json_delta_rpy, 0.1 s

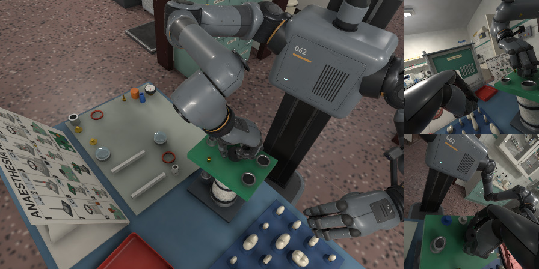R 503 -31 233, 0 0 -100, -75 66 1, 30, tips 17 23 124, 26 70 125, 6 71 125, -13 40 67. L 529 177 236, 23 -53 -82, -84 32 -44, 0, tips 16 -38 123, 24 -49 124, 6 -50 124, -13 -51 121. Base. Camera 849 100 723, -53 -35 -77, -62 78 7

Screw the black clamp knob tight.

{"right": {"position": {"x": -0.1, "y": -0.4, "z": 0.2}, "rotation": {"roll": 0.1, "pitch": -0.1, "yaw": -2.4}, "grip": 0.16, "thumb": {"thumb_x": 1.0, "thumb_y": 5.4, "thumb_z": 0.1}, "middle": {"middle_x": 0.0, "middle_y": -3.3, "middle_z": -0.6}}}
